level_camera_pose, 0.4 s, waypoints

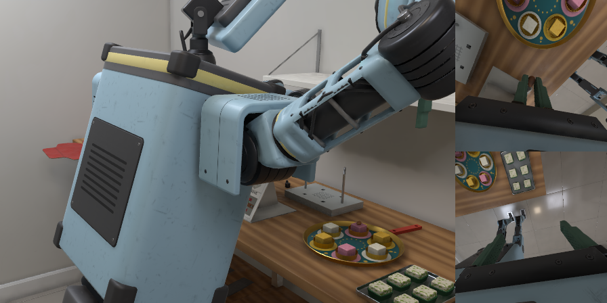R 304 161 891, 0 100 0, 57 0 -82, 110. L 210 422 1377, 0 100 0, -56 0 -83, 14. Base. Camera 603, 0 25 97, 100 -2 0
R576540473500600500557500418110 L552606594500600500444500417014 B500500500

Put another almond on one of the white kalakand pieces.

L571624588500600500424500435012
